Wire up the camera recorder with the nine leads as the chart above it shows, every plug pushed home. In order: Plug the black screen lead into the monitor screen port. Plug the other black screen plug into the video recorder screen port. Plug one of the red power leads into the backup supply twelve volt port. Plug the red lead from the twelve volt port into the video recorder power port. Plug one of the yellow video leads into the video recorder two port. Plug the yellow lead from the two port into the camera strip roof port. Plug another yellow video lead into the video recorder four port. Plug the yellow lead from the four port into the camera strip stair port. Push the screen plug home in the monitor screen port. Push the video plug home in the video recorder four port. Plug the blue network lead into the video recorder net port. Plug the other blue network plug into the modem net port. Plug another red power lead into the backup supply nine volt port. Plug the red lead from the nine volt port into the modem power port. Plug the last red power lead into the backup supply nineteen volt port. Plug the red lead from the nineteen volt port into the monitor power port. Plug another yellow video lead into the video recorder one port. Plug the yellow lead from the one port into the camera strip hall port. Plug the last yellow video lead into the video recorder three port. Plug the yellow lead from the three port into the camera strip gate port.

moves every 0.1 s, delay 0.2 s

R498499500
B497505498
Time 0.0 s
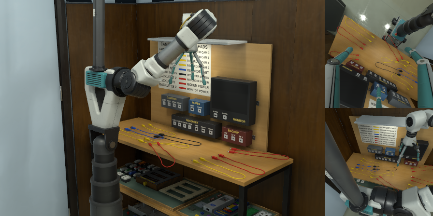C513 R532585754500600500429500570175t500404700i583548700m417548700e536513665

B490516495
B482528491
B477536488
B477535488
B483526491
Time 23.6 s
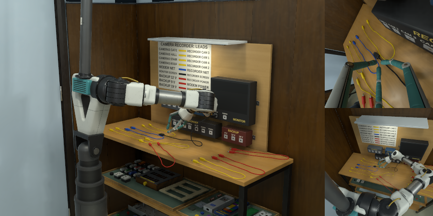C513 R508670828444570544555571457014t500487699i512506699m488507700e543601709

R499499500
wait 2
R499499500496502495500
R499500500492503491500
R498499500489503487500
R498500500488504486500
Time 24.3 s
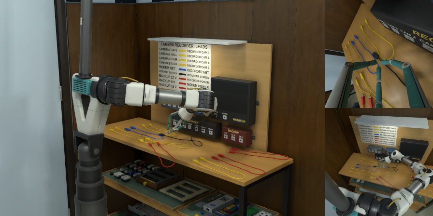C513 R508671828449575542558567453014t500487699i512506699m488507700e544597710

R498500501488504486500
R498501501488504486500
R497501501488504486500
R498503501489504487500e491471528
R498508501492502491500
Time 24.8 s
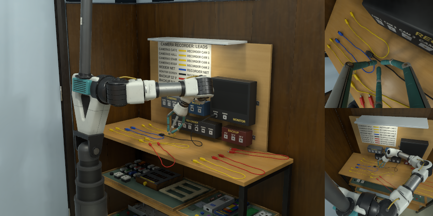C513 R509673827468590530566544439014t500487699i512506699m488507700e542583720

R498514501
R498516501
R498514500
R498508500
hold
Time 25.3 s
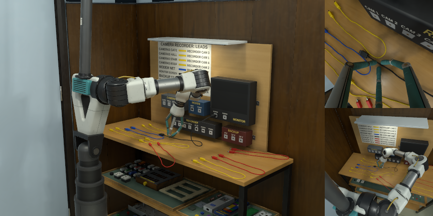C513 R509678828475594524568534435013t500487699i511506699m489506699e540581727

Rm499502501
Ri501502501m499503501
hold
Ri495499501m505500501
Ri493499501m507500501
Ri493499501m508501501
Ri493500501m508502501
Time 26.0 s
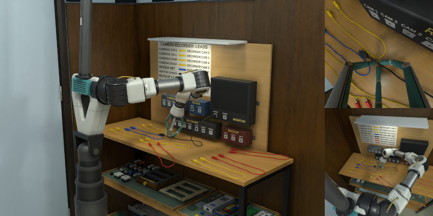C513 R509678827476594524568534435012t500487699i511505699m489505699e540581727

Ri495503502m505504502
Ri497504501m503506501
hold
hold
hold
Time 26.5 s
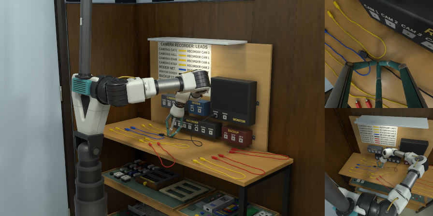C513 R509678828476594524568534435004t500487699i505503700m495503700e540581727

hold
R504505493
R509505487
R516504478
R518504474
R518504475
R514504480
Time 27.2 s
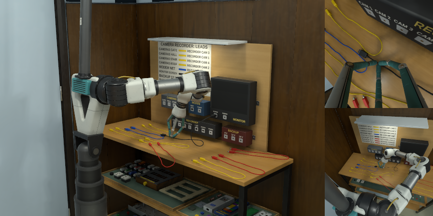C513 R513678822476594525568535435003t500487699i505502700m495502700e542581721

R508504487
hold
hold
hold
hold
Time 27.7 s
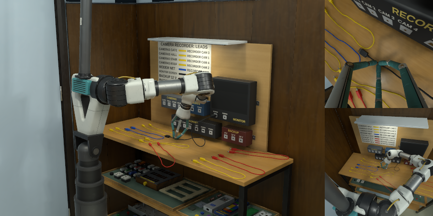C513 R517678818475594525568535435003t500487699i506502700m495502700e543581716

Rt500501500i506505499m493505499
R500503497t500500501i508507499m491507499
R499501498t500499500i509508500m490507500
R499498498t500499500i508508502m491507502
R499493499501501502500i506507502m493506502
R499488498504501504500i505505502m494505502
